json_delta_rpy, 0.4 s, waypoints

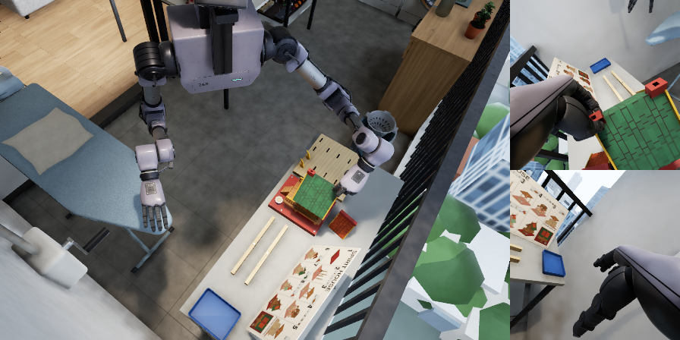R 418 -301 260, 39 -10 -91, 92 9 39, 96, tips 15 -12 123, 26 105 124, 5 106 125, -16 106 122, -40 102 103. L 464 369 267, -14 -13 -98, -63 78 -2, 10, tips 15 -34 124, 22 -59 126, 5 -59 125, -12 -43 55, -28 -40 51. Base. Camera 952 -164 1381, -49 18 -85, 26 96 6

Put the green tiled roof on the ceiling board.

{"right": {"position": {"x": 0.1, "y": -0.1, "z": -0.1}, "thumb": {"thumb_x": 0.0, "thumb_y": 0.1, "thumb_z": 0.0}, "index": {"index_x": 0.0, "index_y": -0.1, "index_z": 0.0}, "middle": {"middle_x": 0.0, "middle_y": -0.1, "middle_z": 0.0}, "ring": {"ring_x": 0.0, "ring_y": -0.1, "ring_z": 0.0}, "little": {"little_x": 0.0, "little_y": -0.1, "little_z": 0.0}}, "left": {"position": {"x": 0.2, "y": 0.0, "z": -3.2}, "rotation": {"roll": -0.1, "pitch": 0.1, "yaw": 0.0}, "grip": 0.00, "thumb": {"thumb_x": 1.5, "thumb_y": -7.5, "thumb_z": -2.5}, "index": {"index_x": -0.5, "index_y": 5.5, "index_z": -1.5}, "middle": {"middle_x": 0.0, "middle_y": 3.5, "middle_z": -1.0}, "ring": {"ring_x": 0.1, "ring_y": 0.0, "ring_z": -0.1}, "little": {"little_x": 0.2, "little_y": -0.1, "little_z": -0.1}}}
